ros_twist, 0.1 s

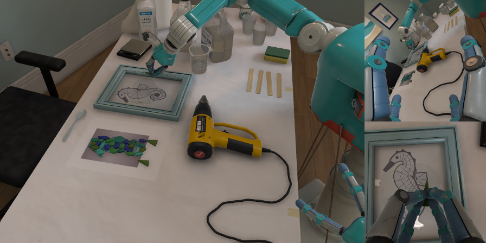R 461 -627 77, 35 -42 -84, -92 1 -39, 8, tips 0 -6 122, 8 0 124, 0 15 126, -12 0 126. L 458 112 211, -30 -94 -15, -95 30 -3, 126, tips 0 73 123, 73 0 123, 0 -73 123, -73 0 123. Camera 902 256 778, -38 -60 -70, -84 55 -1

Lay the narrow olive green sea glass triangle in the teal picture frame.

right_twist: {linear: {x: 0.057, y: -0.032, z: -0.027}, angular: {x: 0.00, y: 0.00, z: 0.00}}
right_gripper: {position: 0.000}
right_thumb: {thumb_x: 0.000, thumb_y: 0.000, thumb_z: 0.000}
right_index: {index_x: 0.010, index_y: 0.000, index_z: 0.001}
right_middle: {middle_x: 0.000, middle_y: 0.000, middle_z: 0.000}
right_ring: {ring_x: 0.000, ring_y: 0.000, ring_z: 0.000}
left_twist: {linear: {x: 0.000, y: 0.000, z: 0.000}, angular: {x: 0.00, y: 0.00, z: 0.00}}
left_gripper: {position: 0.126}
left_thumb: {thumb_x: 0.000, thumb_y: 0.000, thumb_z: 0.000}
left_index: {index_x: 0.000, index_y: 0.000, index_z: 0.000}
left_middle: {middle_x: 0.000, middle_y: 0.000, middle_z: 0.000}
left_ring: {ring_x: 0.000, ring_y: 0.000, ring_z: 0.000}
